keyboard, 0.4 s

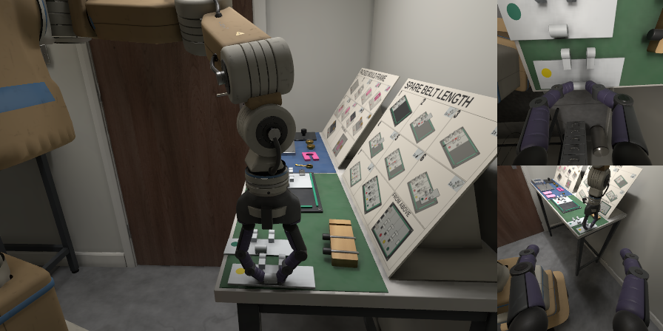R -254 105 190, 60 45 66, 75 -3 -66, 126, tips 0 -74 146, 0 74 147. L 17 328 398, 0 100 0, 99 0 -12, 14, tips 0 15 145, 0 -16 146. Camera 347, -2 34 94, 100 6 0

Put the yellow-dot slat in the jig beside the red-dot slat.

L> d2 r23 w8 x14
